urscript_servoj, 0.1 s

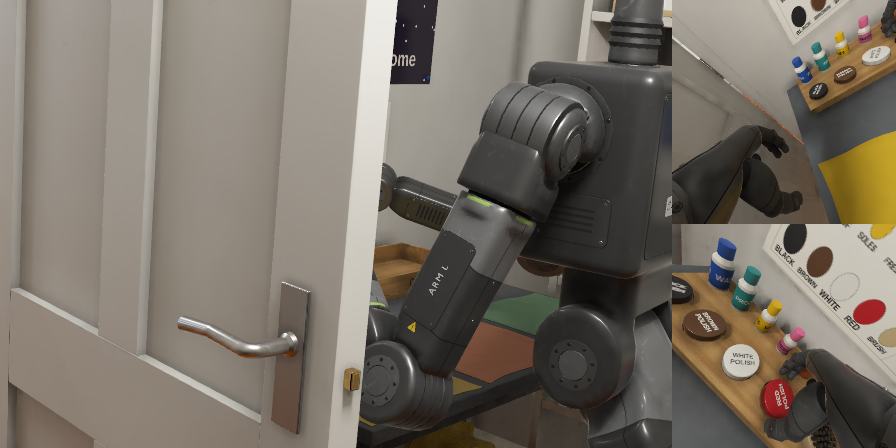R joints 39 18 -35 82 20 -71 26, 583 -144 40, 0 1 -100, 99 11 0, 65, tips 15 7 125, 24 86 126, 6 87 126, -10 39 64, -22 39 59. L joints 12 18 -10 126 9 -98 22, 418 221 101, 0 0 -100, -100 -7 0, 57, tips 15 -11 124, 24 -83 125, 6 -83 126, -10 -40 66, -21 -39 60. Torso joints 350. Base. Camera -520 1343 537, 57 -80 -20, -80 -59 8
servoj([0.6773, 0.3225, -0.6189, 1.4320, 0.3553, -1.2323, 0.4454]) # right
rq_move(82) # right
set_thumb([0.015, 0.007, 0.125]) # right
set_index([0.024, 0.086, 0.126]) # right
set_middle([0.006, 0.087, 0.126]) # right
set_ring([-0.010, 0.039, 0.064]) # right
set_little([-0.022, 0.039, 0.059]) # right
servoj([0.2063, 0.3201, -0.1775, 2.2077, 0.1639, -1.7103, 0.3829]) # left
rq_move(104) # left
set_thumb([0.015, -0.011, 0.124]) # left
set_index([0.024, -0.083, 0.125]) # left
set_middle([0.006, -0.083, 0.126]) # left
set_ring([-0.010, -0.040, 0.066]) # left
set_little([-0.021, -0.039, 0.060]) # left
set_torso([0.350])
set_base([0.000, 0.000, 0.0000])

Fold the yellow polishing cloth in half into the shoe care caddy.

servoj([0.6775, 0.3232, -0.6185, 1.4352, 0.3559, -1.2354, 0.4459]) # right
rq_move(83) # right
set_thumb([0.015, 0.006, 0.125]) # right
set_index([0.024, 0.087, 0.126]) # right
set_ring([-0.010, 0.039, 0.065]) # right
set_little([-0.021, 0.040, 0.059]) # right
